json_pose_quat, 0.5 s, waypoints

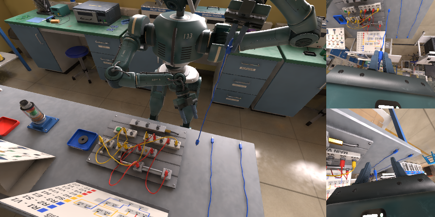R 361 154 104, 46 45 -76, -70 71 0, 56. L 362 223 491, 61 -22 -76, 34 94 0, 13. Base. Camera 860 141 710, -65 -17 -74, -27 96 1
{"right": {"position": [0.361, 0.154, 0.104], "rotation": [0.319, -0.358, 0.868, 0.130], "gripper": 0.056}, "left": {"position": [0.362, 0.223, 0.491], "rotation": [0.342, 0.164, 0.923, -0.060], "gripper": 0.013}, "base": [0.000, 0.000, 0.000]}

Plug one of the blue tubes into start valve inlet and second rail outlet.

{"right": {"position": [0.361, 0.153, 0.104]}, "left": {"position": [0.361, 0.223, 0.492], "gripper": 0.000}}
